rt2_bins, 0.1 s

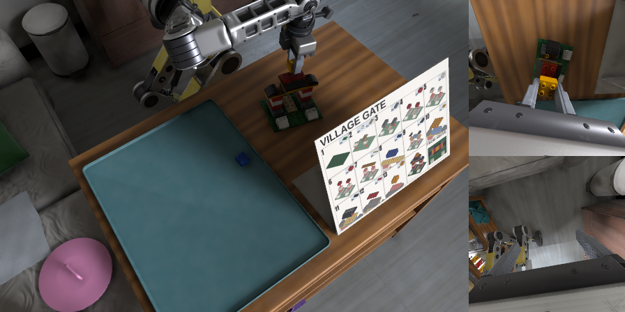R 281 -371 887, 0 0 -100, 0 -100 0, 110. L -116 524 966, 0 0 -100, 28 96 0, 31. Base. Camera 408 1064 1735, -25 -44 -86, -83 56 -4

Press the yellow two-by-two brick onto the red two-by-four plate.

0 128 128 128 128 128 128 0 128 128 123 128 128 128 207 128 128 128
